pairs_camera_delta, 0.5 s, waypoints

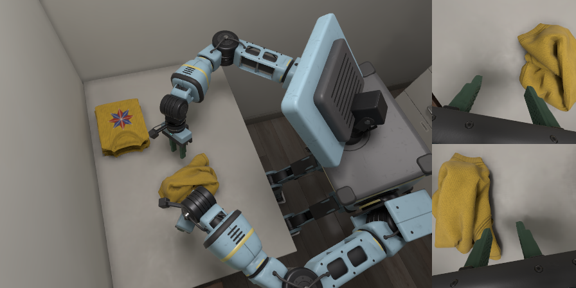R -141 29 1070, -3 71 71, -73 -50 47, 40. L -95 232 916, -24 38 89, 38 -81 45, 70. Base. Camera 1053, 8 -45 -89

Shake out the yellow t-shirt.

R: position x=-4 y=+26 z=+6 rotation rx=-11.3 ry=+12.8 rz=-1.8 | L: position x=+0 y=+0 z=+0 rotation rx=+0.0 ry=-0.1 rz=+0.2 | base forward=+0 left=+0 turn_left=+0.0
